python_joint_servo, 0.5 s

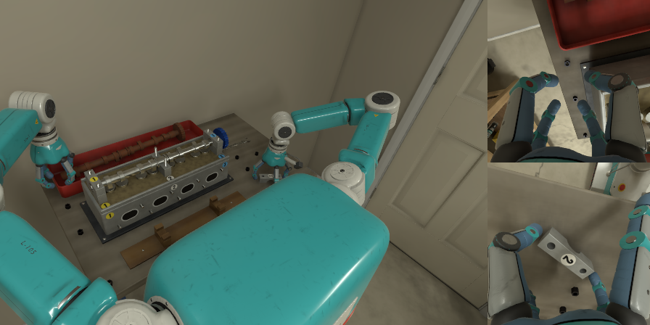R joints 81 97 -84 134 93 -72 -2, 334 -364 19, 0 0 -100, 56 83 0, 90, tips 0 -52 123, 94 0 111, 0 52 123, -92 0 112. L joints 102 45 -85 64 -74 90 -21, 590 213 124, 1 0 -100, 50 -87 0, 48, tips 0 36 124, 27 0 124, 0 -26 124, -27 0 124. Torso joints 335. Base. Camera -132 300 732, 52 -57 -64, -66 -74 12
right.servo_j([1.413, 1.689, -1.471, 2.340, 1.623, -1.264, -0.027])
right.gripper.move(0.090)
right.move_thumb(0.000, -0.052, 0.123)
right.move_index(0.094, 0.000, 0.111)
right.move_middle(0.000, 0.052, 0.123)
right.move_ring(-0.092, 0.000, 0.112)
left.servo_j([1.785, 0.788, -1.487, 1.111, -1.293, 1.570, -0.367])
left.gripper.move(0.048)
left.move_thumb(0.000, 0.036, 0.124)
left.move_index(0.027, 0.000, 0.124)
left.move_middle(0.000, -0.026, 0.124)
left.move_ring(-0.027, 0.000, 0.124)
torso.move(0.335)
base.move(0.000, 0.000, 0.000)

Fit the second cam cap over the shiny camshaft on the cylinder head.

right.gripper.move(0.091)
right.move_thumb(0.000, -0.051, 0.123)
right.move_index(0.097, 0.000, 0.107)
right.move_ring(-0.096, 0.000, 0.108)
left.servo_j([1.670, 0.758, -1.509, 1.117, -1.350, 1.457, -0.430])
left.gripper.move(0.026)
left.move_thumb(0.000, 0.023, 0.123)
left.move_index(0.021, 0.000, 0.123)
left.move_middle(0.000, -0.021, 0.123)
left.move_ring(-0.021, 0.000, 0.123)
